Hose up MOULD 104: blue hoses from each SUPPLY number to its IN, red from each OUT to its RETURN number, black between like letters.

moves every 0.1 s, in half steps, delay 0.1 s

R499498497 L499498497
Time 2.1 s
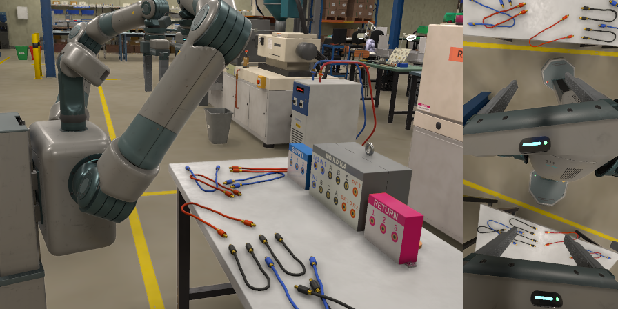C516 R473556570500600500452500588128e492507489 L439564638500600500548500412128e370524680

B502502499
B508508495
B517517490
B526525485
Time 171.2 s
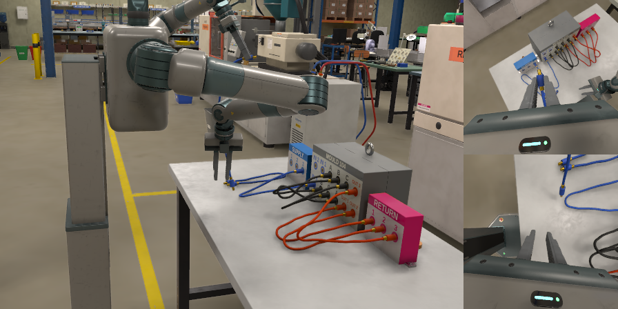C516 R494641654497597526600500509029e554551580 L519548713552584486473501404017e425514777

L511638449493546481500
R498500501 L508634461490536478500
R494510515 L503616470491524481500
R487522536502500499500 L500594477
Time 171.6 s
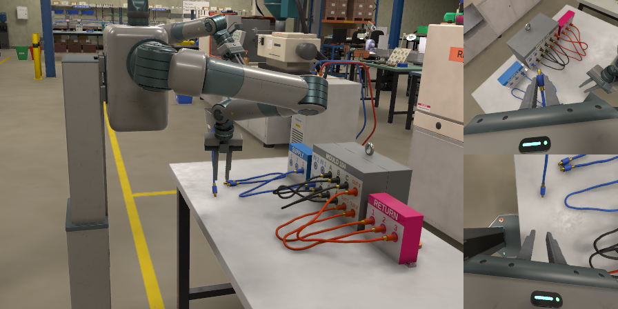C516 R494642655497597526600500509029e553552581 L521568707556578472455500411017e418527778

R479540565506500500500 L499566483497506495500
R473554586508500500500e468556566 L501542490e502508501
R473552586508500500500e466552565 L500520494
R478540568
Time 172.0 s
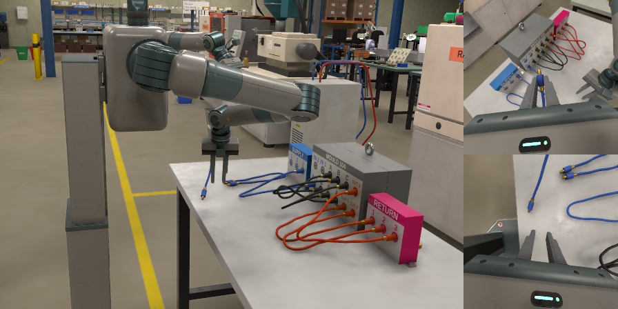C516 R490650667497596529600500509029e549560591 L522577705557576469453500412017e417529779

R486522540
hold
hold
R499500498502500501500
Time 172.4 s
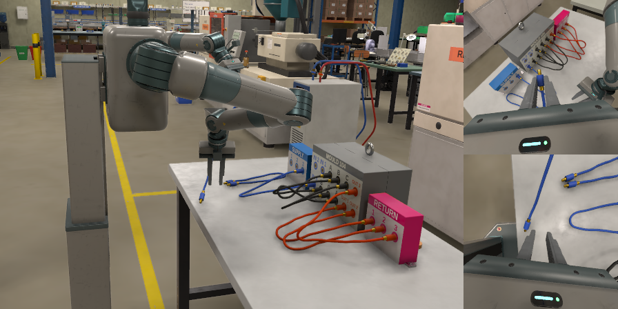C516 R489653673497595530600500509029e546563594 L521577705557576469453500412017e417529779

hold
hold
R499498498
hold
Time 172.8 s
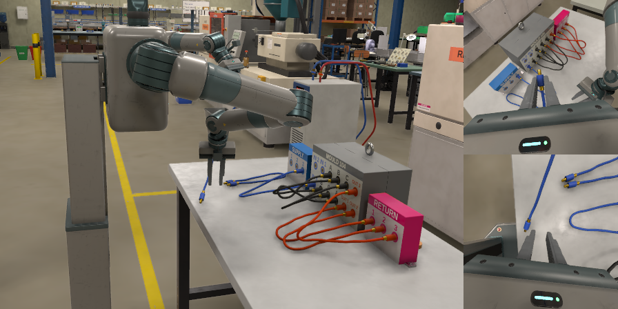C516 R489653673497595530600500509029e546563594 L521577705557576469453500412017e417529779

hold
hold
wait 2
R482508503498510499500
R464520508496522499500
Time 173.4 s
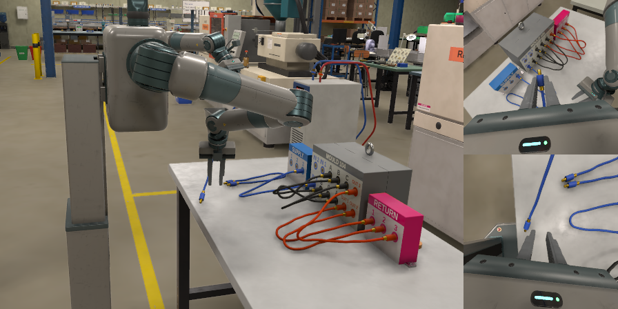C516 R489653673497595530600500509029e546564595 L521577705557576469453500412017e417529779

R439536515492536500500
R429546521489542501500 L497498497
R441556522492536500500e439566559
R463560518494522500500
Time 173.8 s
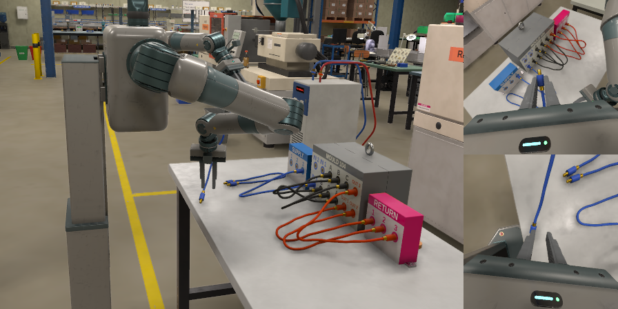C516 R478661676503597525599500486029e537576604 L521577705557576469453500412017e417529779

R484556512498510499500
R496544507
R499524502
R500510500500500500471
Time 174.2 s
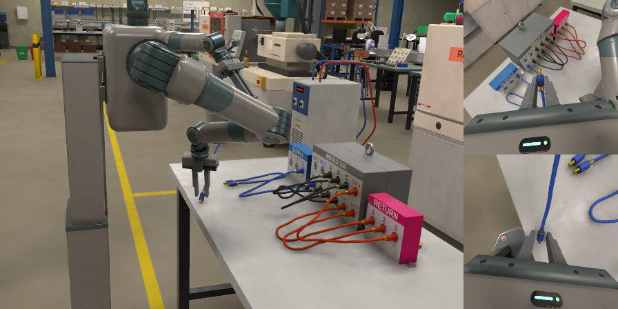C516 R476669679504597523598500482029e532581607 L521577705557576469453500412017e417529779

hold
hold
hold
hold
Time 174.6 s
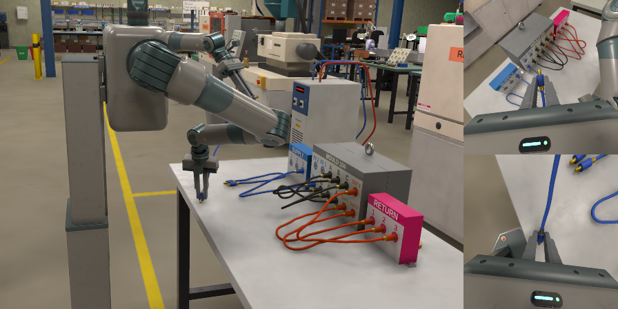C516 R476670679504597523598500482017e532581607 L521577705557576469453500412017e417529779

hold
R499490498 L504512501501494502500
R501478498500498500500 L510530509503488505500
R509458498500492500500 L519556520505480510500
R521440498496486501500 L527578529507472512500
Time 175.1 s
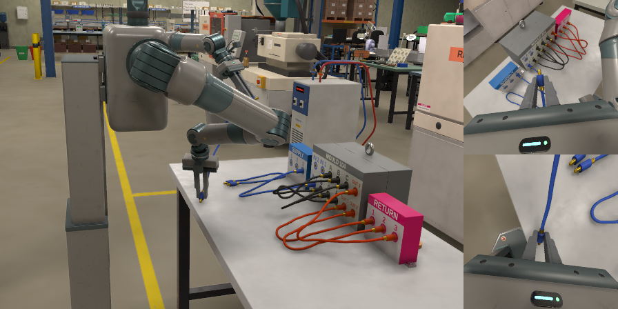C516 R476668679504597523598500482017e533579607 L522581706557577472456500410017e420530779

R540416499494474500500e541412504 L537594538506464514500
R554398499489464501500 L543602546506458516500
R573384499487452500500 L551600555505456518500
R588378499484444499500 L557594563504454520500e586520486
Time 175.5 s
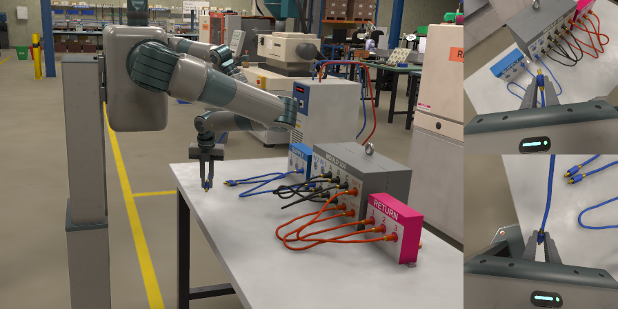C516 R484654679501598519600500499017e541562606 L529597713554583486476499403017e431535778

R599374498482438497500 L562588566504452522500
R602374499480434496500 L566586565502450521500
R604388500481430494500 L564590559502452521500
R609406499482428490500 L561596549501456519500
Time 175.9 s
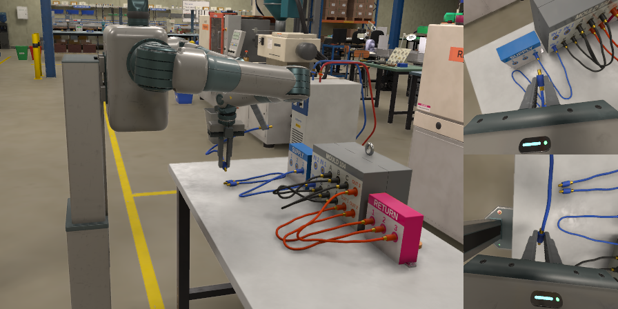C516 R501633679497600508594500535017e546540604 L540613725544590501505499400017e447538774

R615432499483424489500 L552606536499462516500
R621456500484420485500 L546614526499470512500
R626486498484416483500 L543616517498482506500e562550468
R630510499485414479500 L542614512499490502500e553554468
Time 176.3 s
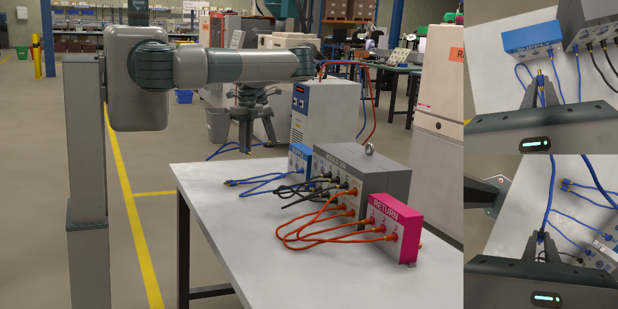C516 R522622679503600497569500573017e547531604 L550632731533594509526500403017e460547769

R634524498488414478500 L542604512500496500500e547554468
R636530499493412475500 L543592511e545550467
R634532498495414476500 L541570510
R628532496497416474500 L536548506
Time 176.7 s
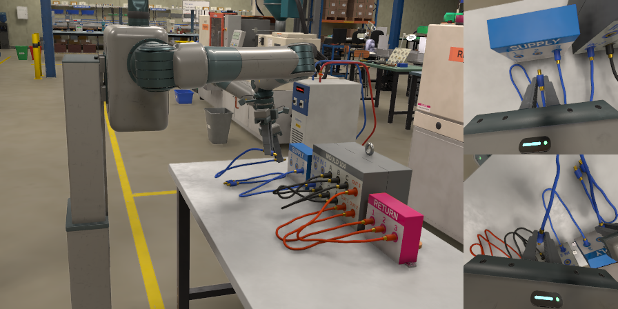C516 R545626680518598495524500597017e547531603 L558651734532594510529500404017e467555764

R611528497500426477500 L524524503
R592522498503438482500 L514510502
R567516499504454487500 L506502500
R547510497503468490500
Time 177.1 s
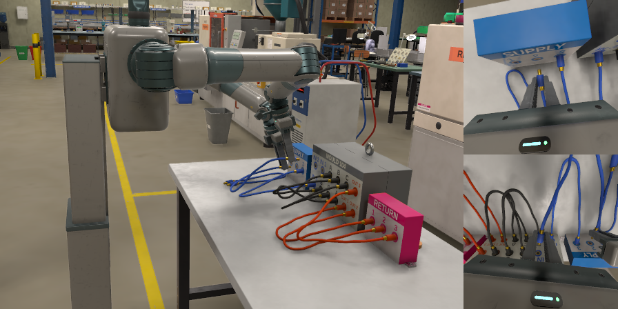C516 R564631680530595506482500598017e550533597 L562656735533594510529500404017e470557762

R524506497502482494500 L500498500
hold
hold
L499496498
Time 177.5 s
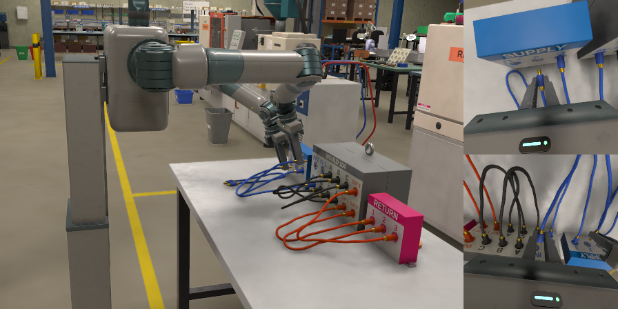C516 R569632680532594510471500596017e551533595 L562656736533594510529500404017e470557762

hold
hold
L512496501
L525496505
L531496507
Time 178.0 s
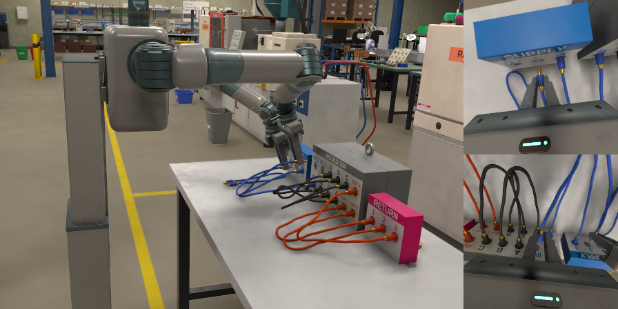C516 R568632680532594510471500596017e551533595 L564656736533594510529500404017e471557761

L526496505
L520496504
L518496503
L524496505
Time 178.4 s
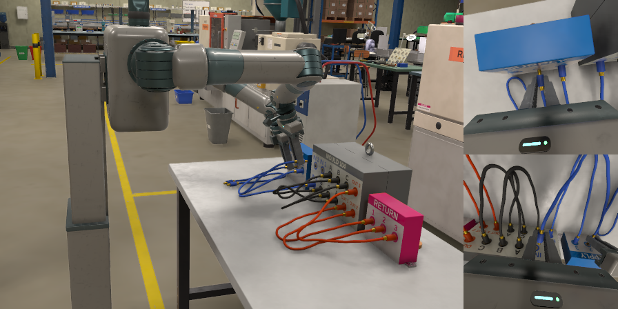C516 R569632680532594510471500596017e551533595 L569656738532594510529500404017e474557759

L531496507
L541496510
L549496512
R502500499 L549498512
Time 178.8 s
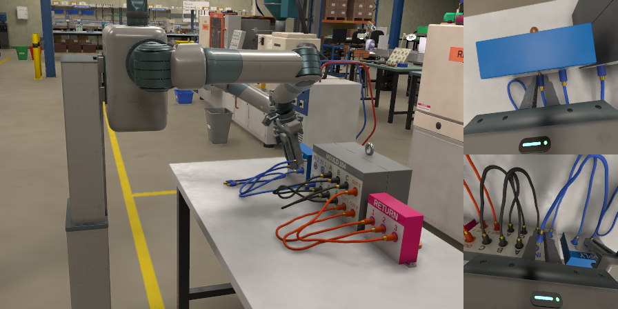C516 R568632680533594510471500596017e550533595 L571656738530595509529500404017e477558756

hold
L525498507
L510496503
L500496500
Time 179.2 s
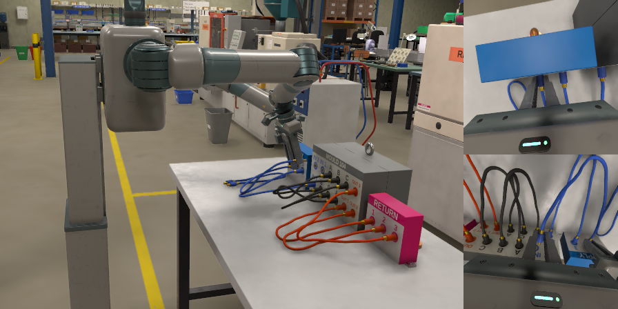C516 R568632680532594510471500596017e550534596 L572656739530595509529500404017e478558756

L493496496
L493496494
hold
hold
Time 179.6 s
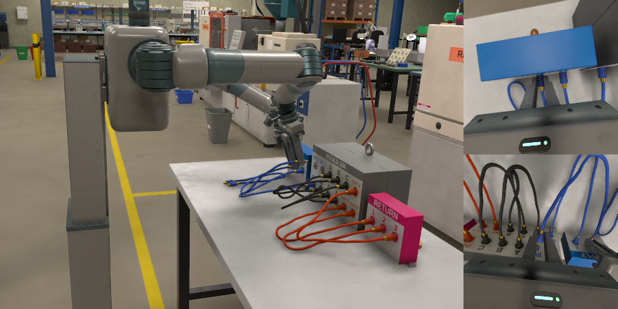C516 R569632680532594510471500596017e551533595 L572656739532594510529500404017e476557758

hold
hold
hold
L497496495500500500515
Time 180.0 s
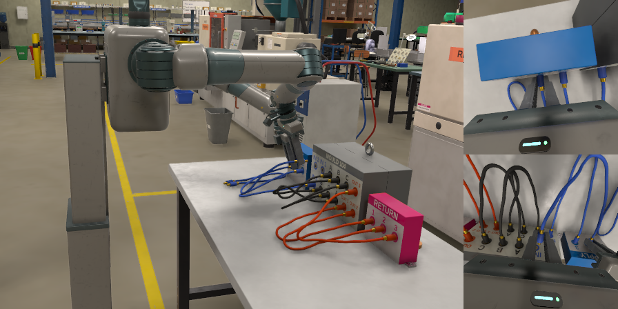C516 R569632680532594510471500596017e551533595 L572656739532594510529500404017e476557758

R498498501 L499494496
R497498516 L499486496
R500502535 L496474499
R504516556 L480462503
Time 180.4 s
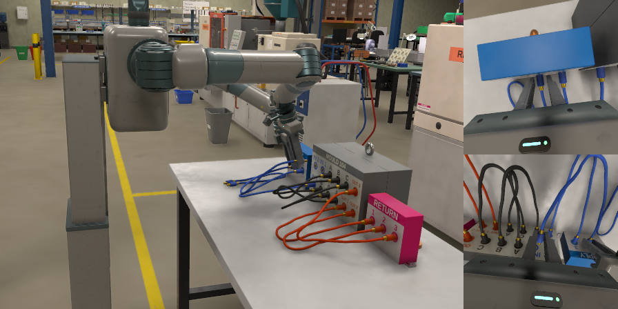C516 R569632682532594510471500596017e549534598 L572654738532594510529500404032e476557758

R511532568 L460454509
R518542560 L429458514
R520544544 L404470520
R520532523 L407484518
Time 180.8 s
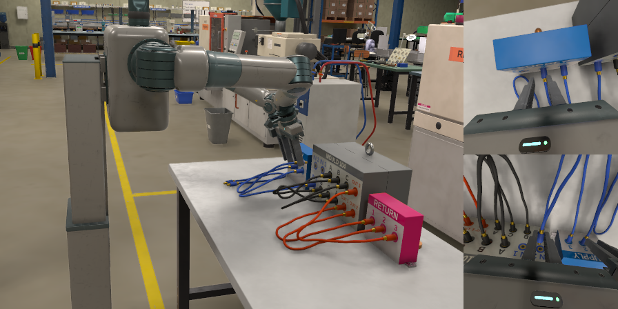C516 R572640694532594509471501596017e544542608 L560647742532594510529500404032e467552764

R518518510 L428492512
L457496504
hold
hold
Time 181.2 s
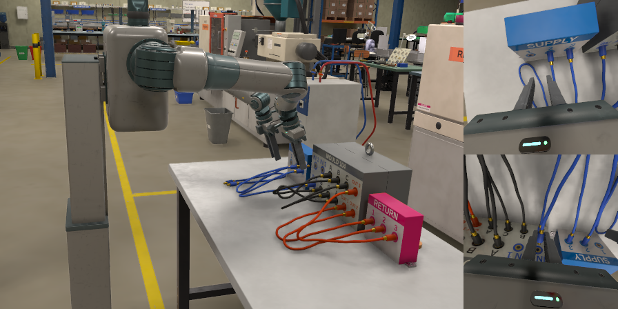C516 R574642695532594510471500596017e543544610 L553647743532594510529500404032e459551769

R499498498501500498500
hold
hold
hold
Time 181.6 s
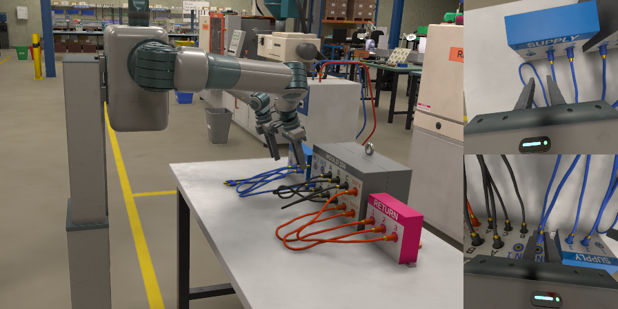C516 R574642695533594510471500596017e543544610 L552647743532594510529500404032e458551769

R513496500
R526496504 L499498498
R531496507
R525498505
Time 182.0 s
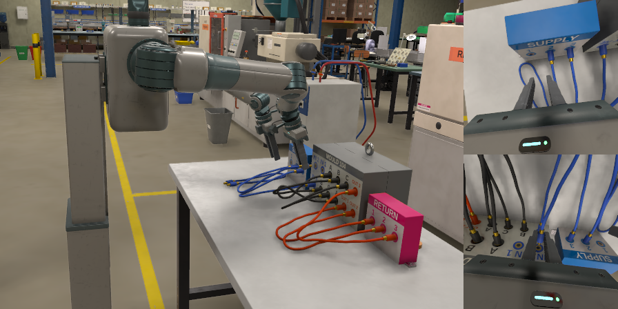C516 R578642696533594510471500596017e542545611 L553647743532594510529500404032e459551769

R520498504
R518498503
R524496505
R529496507
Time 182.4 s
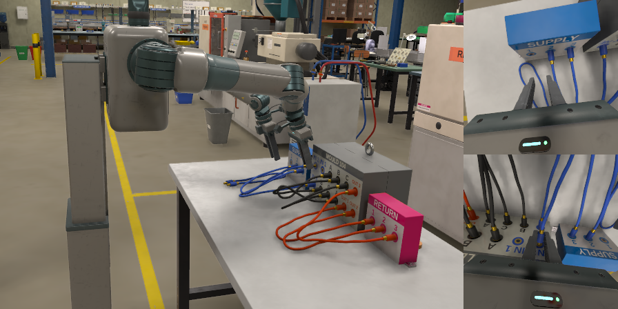C516 R581642697533594509472500596017e541547613 L552647743532594510529500404032e458551769

R541496510502498499500
R547498512
R547498512
hold
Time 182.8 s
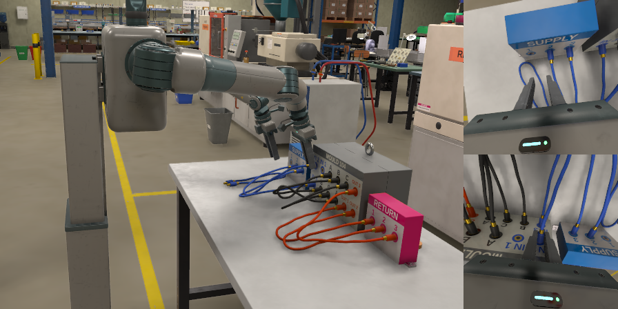C516 R584642697530595508471501596017e538550616 L552646743532594510529500404032e459551768

R526498505
R510498501
R499498498
R493496496
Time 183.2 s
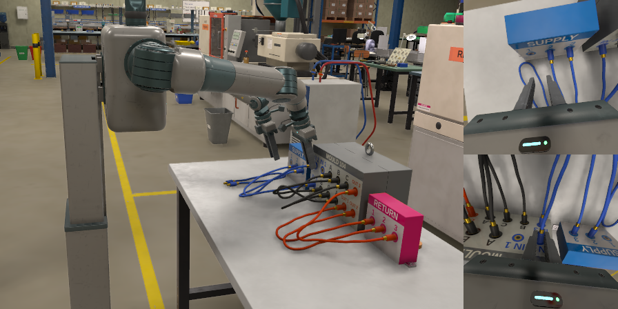C516 R584642697532594509471501596017e539549614 L553647743532594510529500404032e459552768

R491496495
hold
hold
hold
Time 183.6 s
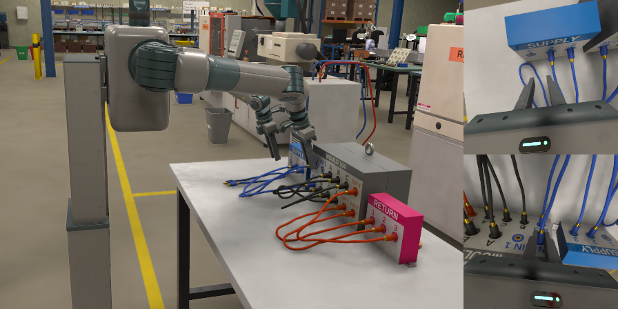C516 R584642697533594510471500596017e541547613 L553647743532594510529500404032e459551769

hold
hold
R495496496500500500515 L482496490497498510500
R499494498 L462498480494496521500
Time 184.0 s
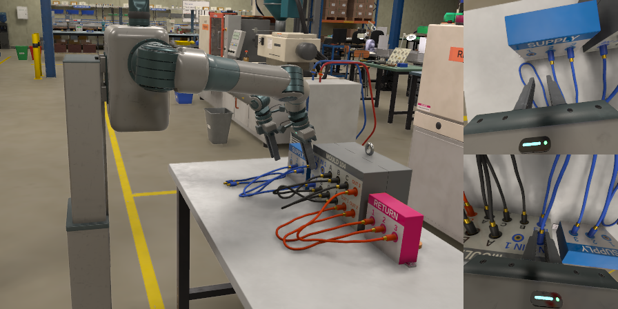C516 R583642697533594510471500596032e541547613 L551647743529595509529500404032e458551769

R501486498 L431502467486492540500e528486490
R499476496 L405510455481490557500
R488458490499506502500 L386522448476486568500
R474448482499514504500 L375536442472486575500
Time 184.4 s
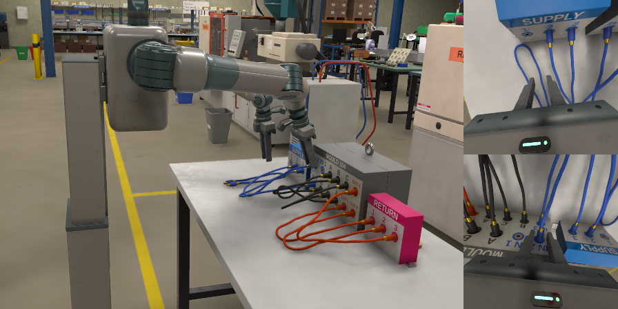C516 R583638697533594510472500596032e541545612 L538649737503600501535500406032e463549767

R449450468500530508500 L371544441470486574500
R424462455499548512500 L379544443469488570500
R403482440499564516500 L403536455475490555500
R393496433499574518500 L431526465482492539500
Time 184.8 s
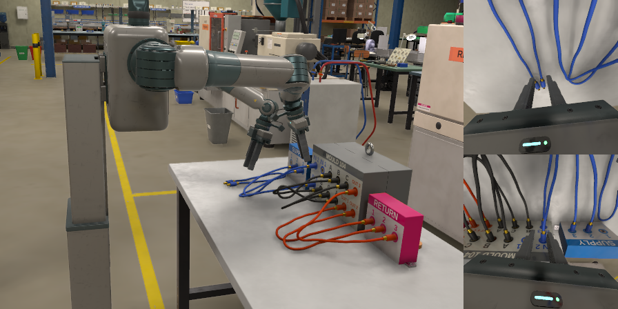C516 R573632691528596502496499600032e544538609 L518657728463591483542499409032e469557762

R388506427502580521500 L462514480491496522500
R387510425504582522500e517502470 L482506490
R387512425506582521500 Le511504493
R387512425509582519500
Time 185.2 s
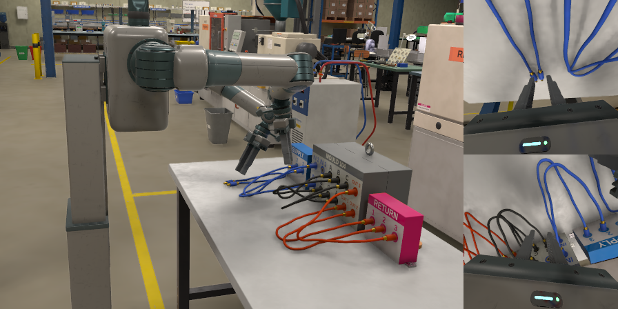C516 R551634677514599494547499588032e547537603 L513659726455587478544500410032e471560760

R386512427511582518500
R386514427513584519497
R384514426514584517497
R384514426516582515500
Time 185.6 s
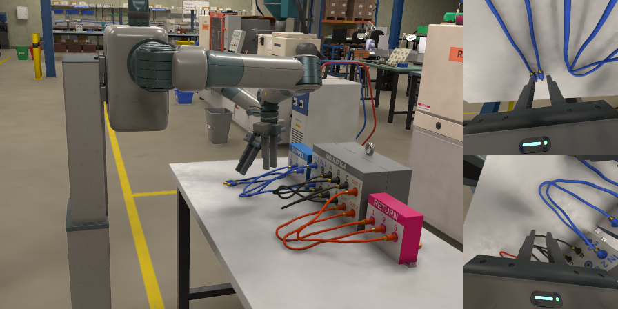C516 R535636667504600497580498560029e552539591 L513659726455587478543500410032e471559760

R384514426517582511500
R386514427518582510500
R386512429519582506500
R386512429520582504500
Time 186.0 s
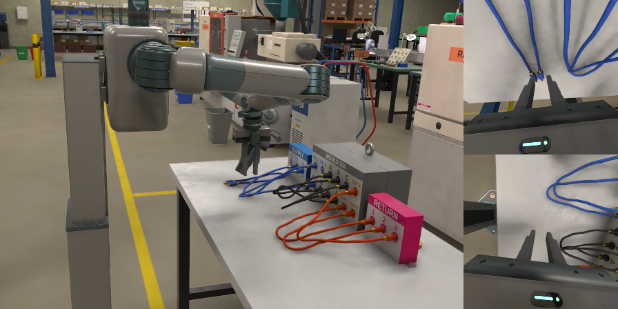C516 R515638655500600508599499515029e555545579 L513659726455587478544500410032e471560760

R389512430520580502500
R398512434519574499500
R419508449515560498500
R440504463511544499500
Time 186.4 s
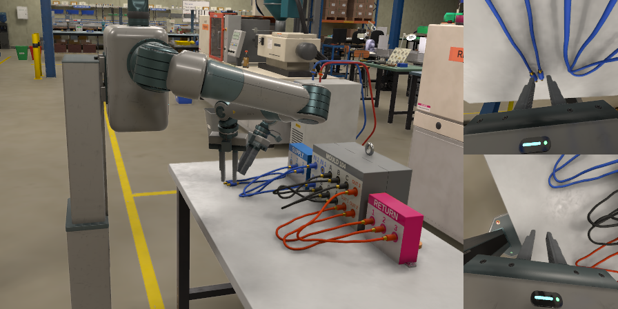C516 R498640644506598518596499472029e553560573 L513659726455587478544500410032e471560760

R466502480506526500500
hold
hold
hold
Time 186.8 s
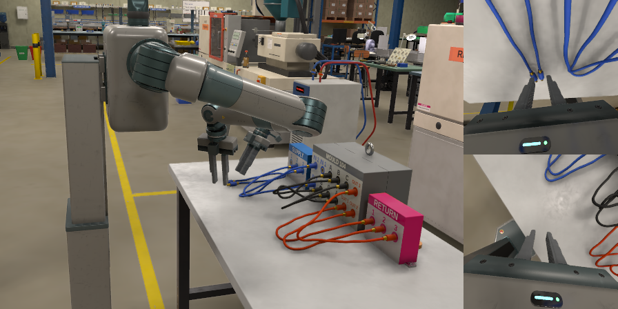C516 R494641641508598520592500461029e552565573 L513659726455587478543500410032e471560760

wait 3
R497500497
hold
hold
L493500494493500496497
L488504490487500494500
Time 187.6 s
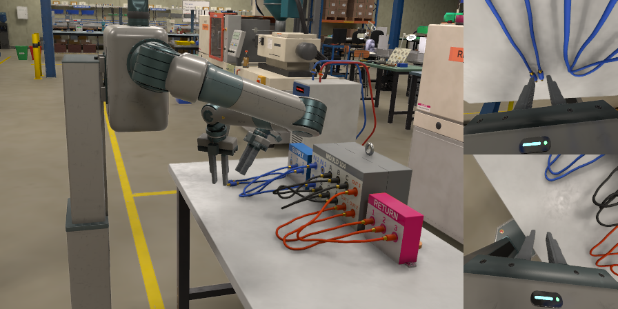C516 R494641641508598520592500461029e551565574 L513659725455587478543499410029e471560760

L479508486483498493500
L474510482485498494500
L471512479486498492500
L469512476486498492497
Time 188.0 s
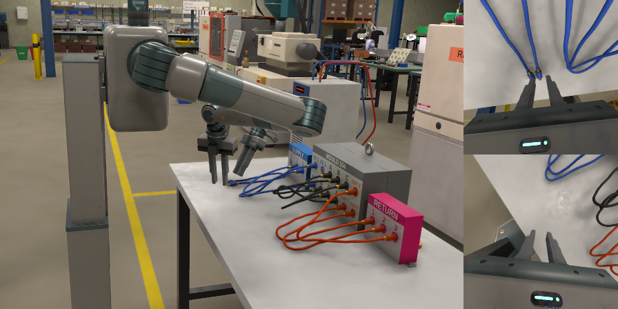C516 R493641641508598520592500461029e551565574 L509661723459586469544489411029e465561763

L473514479488498492500
L474514482487498494500
L481516486489498495500
L488514490491500495500
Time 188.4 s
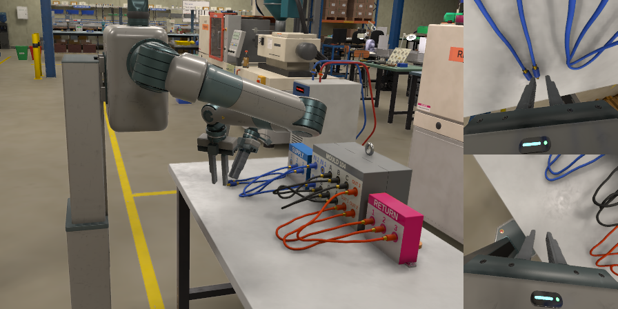C516 R493641641508598520592500461029e551565573 L505664720463585462544481412026e459563765

L495512494492500498500
L499510498496500499500
L498510501
L494512505502500501500
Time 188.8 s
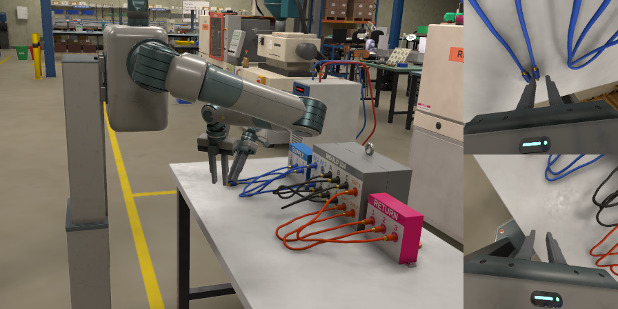C516 R494641641508598520592500461029e552565573 L505666720464584460544477413026e458565765

L494512507513500506500
L493514508524500511500
L500516506531500515500
L507518504531500515500e562500468
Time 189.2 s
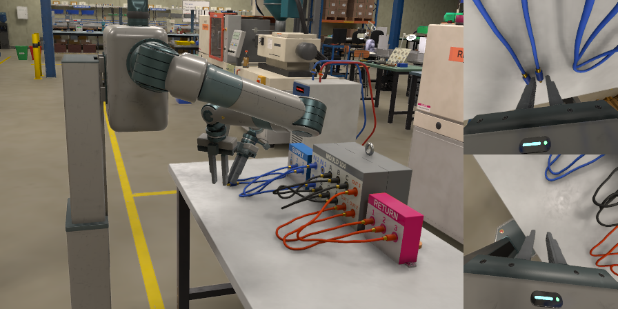C516 R493641641508598520592500461029e552565573 L504669721459586469545489411026e462566763

L514514502522500511500
L515508500
L510504501
L504500499502500499474
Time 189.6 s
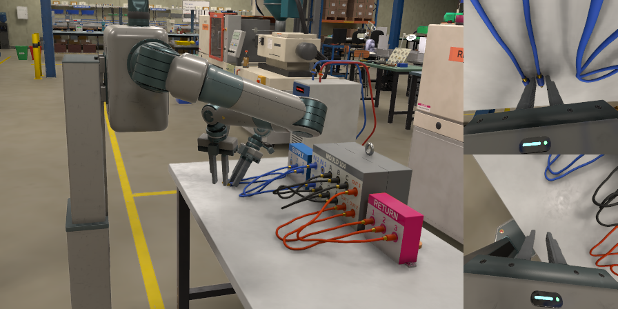C516 R494641641508598520592500461029e552565574 L506672722455586477545499411026e469566760

L500498500
hold
L498498499500500500500
hold
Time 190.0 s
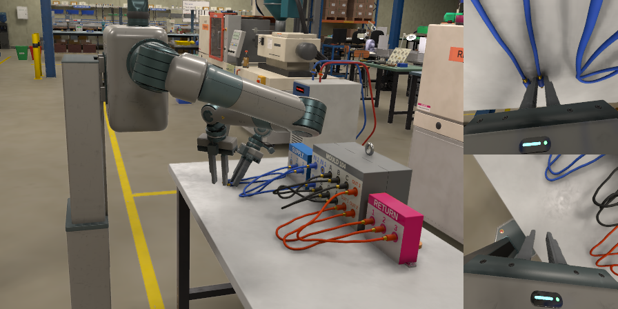C516 R493641641508598520592500461029e552565574 L506672722455587477545500411017e469566760

hold
hold
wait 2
L499486498
L499472498
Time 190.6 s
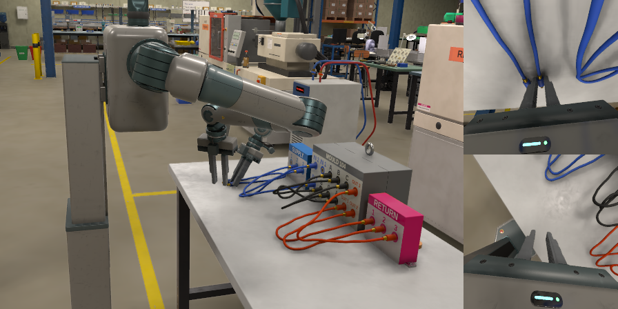C516 R493641641508598520592500461029e552565574 L506671722455586477545500411017e469566760

L501444496500498500500
L502416494499492502500
L502384492499480504500
L505362491496466505500
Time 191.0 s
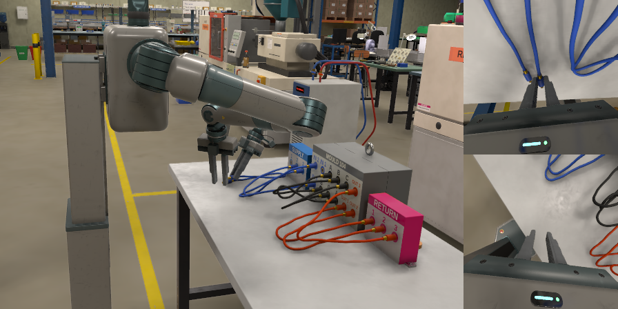C516 R494641641508598520592500461029e552565574 L507656722456586474551500414017e466559763

L505346489493448508500e453432538
L508340488491434510500
L508338486488422511500
L509338484486416511500
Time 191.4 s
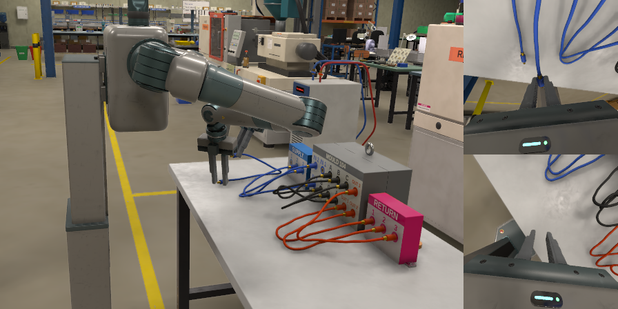C516 R493641641508598520592500461029e551565573 L508632720465583457577500436017e455547771

L511338483485414508500
L514342479484414506500e397444532
L523350473484414504500
L532360463482412503500
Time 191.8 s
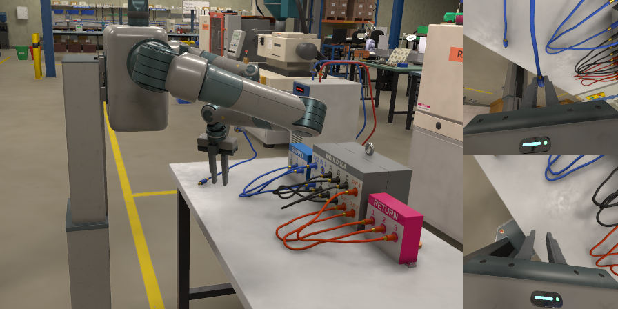C516 R493641641508598520592500461029e552565573 L511606717489578438598499483017e436538777

L544376448484412499500
L556394437484414497500
L565418428485418495500
L570438425487424496500e487480500
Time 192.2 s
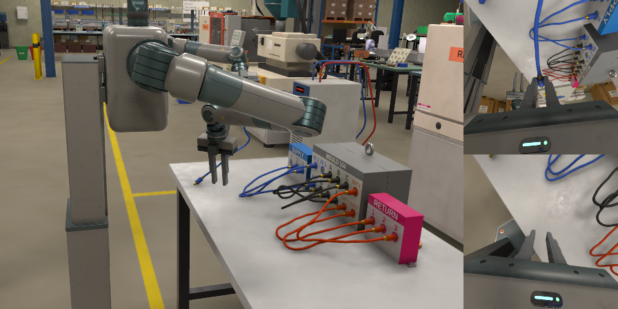C516 R493641641508598520592500461029e552565573 L520587708524572435594499534017e424534778

L571454423487432494500e513478498
L568464424490442493500e532474497
L565472428492450493500e552478494
R496504507 L562476431493458494500e570480489
